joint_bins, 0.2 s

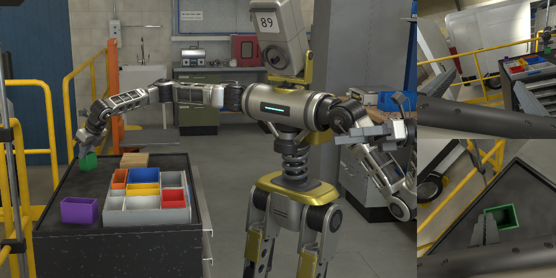R joints 92 74 -99 78 -118 79 83, 467 -604 63, 13 -48 -86, -96 -27 0, 2. L joints -7 37 70 128 118 -85 131, 300 361 286, 75 -66 -7, -63 -66 -41, 110. Torso joints 480. Base. Camera 1313 911 586, -68 -68 -27, -71 70 0

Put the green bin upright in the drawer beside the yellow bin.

130 128 129 128 128 130 127 0 128 128 128 128 128 128 128 255 128 128 128 128
